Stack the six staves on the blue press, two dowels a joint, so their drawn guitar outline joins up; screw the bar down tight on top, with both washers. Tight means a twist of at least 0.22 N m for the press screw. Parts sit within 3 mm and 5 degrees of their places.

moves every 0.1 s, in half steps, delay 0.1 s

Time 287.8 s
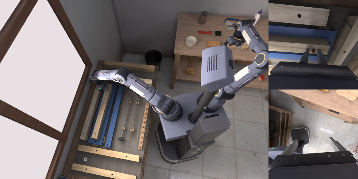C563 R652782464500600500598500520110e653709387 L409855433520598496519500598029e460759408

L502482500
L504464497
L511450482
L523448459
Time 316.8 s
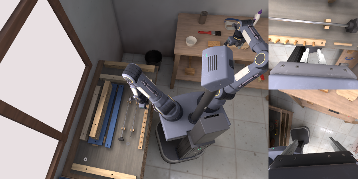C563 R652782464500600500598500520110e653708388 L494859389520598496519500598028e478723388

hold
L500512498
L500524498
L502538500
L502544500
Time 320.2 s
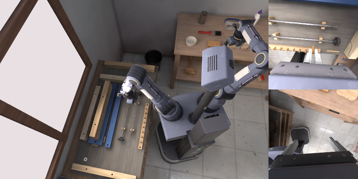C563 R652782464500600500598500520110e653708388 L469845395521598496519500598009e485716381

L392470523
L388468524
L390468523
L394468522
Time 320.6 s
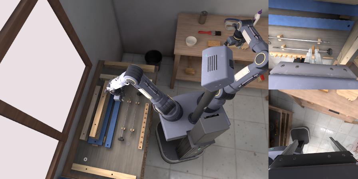C563 R652782464500600500598500520110e653708388 L446838400521598496519500598009e480720384

L392470523
L390472521
L390476521
L390482521
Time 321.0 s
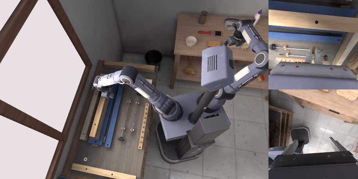C563 R652782464500600500598500520110e653708388 L423832405521598496519500598009e473727389

L400490521
L423496515
L451500509
L476500505
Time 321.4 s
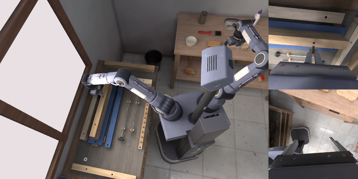C563 R652782464500600500598500520110e653708388 L404831409521598496519500598009e462741393

hold
hold
hold
hold
hold
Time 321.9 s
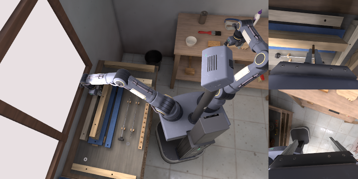C563 R652782464500600500598500520110e653708388 L402831409521598496519500598009e460744394

hold
hold
L502496500
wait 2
L504498497
hold
L502498498
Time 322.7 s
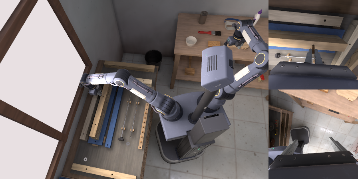C563 R652782464500600500598500520110e653708388 L402831410521598496519500598009e460744394

hold
hold
hold
L508508498
L514518497
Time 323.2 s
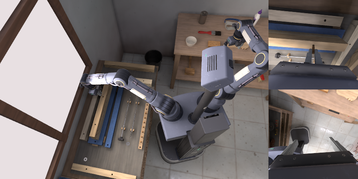C563 R652782464500600500598500520110e653708388 L402831409521598496519500598009e460744393

L514522497
L510522498
L506522499
L504520497
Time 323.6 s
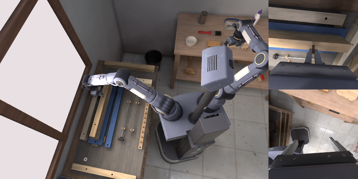C563 R652782464500600500598500520110e653708388 L404836409521598496519500598009e461744394

L502510498
hold
hold
L502498498
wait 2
L502504498
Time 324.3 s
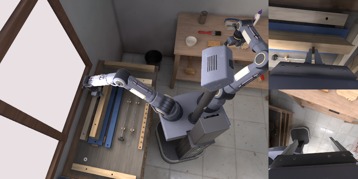C563 R652782464500600500598500520110e653708388 L404838409521598496519500598009e460745394

L502510500
L502514500
L502514498500500500520
L502508498
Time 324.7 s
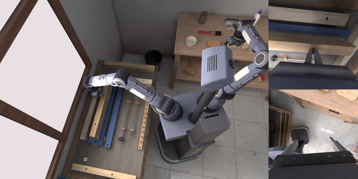C563 R652782464500600500598500520110e653708388 L404841409521598496519500598009e459746395

hold
hold
hold
hold
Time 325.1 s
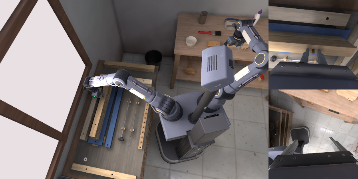C563 R652782464500600500598500520110e653708388 L404842409521598496519500598029e459747395

L502494498
L502480498
L503464495
L517452482
L534452463
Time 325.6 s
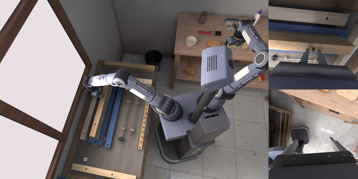C563 R652782464500600500598500520110e653708388 L404838409521598496519500598029e460745394

L553474439
L568506420
L575524414
L576526410
